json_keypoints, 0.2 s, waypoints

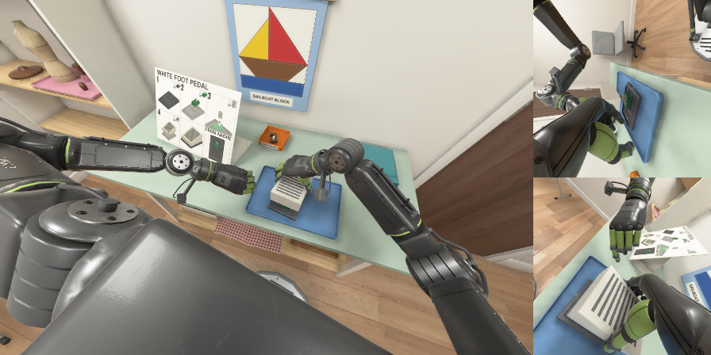R 417 111 98, 12 -1 -99, -4 100 -1, 96, tips 15 -10 123, 21 102 125, 4 99 126, -13 99 123, -27 92 108. L 357 250 93, 70 -11 -71, 14 99 -1, 22, tips 16 -21 124, 15 -72 126, 7 -43 74, -10 -40 66, -21 -39 60. Base. Head 28 54. Camera 87 37 590, 52 27 -81, 46 -89 0
{"right": {"points": [401.9, 111.7, 216.7, 419.1, 53.2, 98.3, 414.6, 168.8, 97.0], "thumb": [14.6, -10.4, 123.5], "index": [20.6, 101.7, 124.8], "middle": [3.7, 98.9, 126.4], "ring": [-12.8, 98.7, 122.6], "little": [-26.9, 92.3, 108.0]}, "left": {"points": [273.1, 263.0, 177.8, 360.1, 270.7, 92.9, 354.0, 229.0, 93.4], "thumb": [15.6, -20.7, 124.2], "index": [15.3, -72.5, 125.6], "middle": [6.7, -43.4, 74.3], "ring": [-9.7, -40.1, 65.9], "little": [-21.3, -38.7, 59.6]}, "base": [0.0, 0.0, 0.000], "head": [0.482, 0.943]}

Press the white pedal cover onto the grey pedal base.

{"right": {"points": [400.5, 114.0, 195.3, 417.7, 63.5, 76.7, 413.9, 164.1, 76.0], "thumb": [13.5, 29.5, 126.5], "index": [20.8, 86.1, 127.7], "middle": [4.7, 77.1, 125.4], "ring": [-11.9, 89.2, 123.6], "little": [-27.3, 93.7, 107.2]}, "left": {"points": [273.0, 262.7, 177.9, 360.1, 270.5, 93.0, 354.0, 228.7, 93.4], "thumb": [15.6, -20.4, 124.2], "index": [15.7, -72.4, 125.6], "middle": [6.7, -43.6, 73.6], "ring": [-9.8, -40.0, 66.0], "little": [-21.1, -38.8, 59.6]}, "base": [0.0, 0.1, 0.000], "head": [0.481, 0.943]}
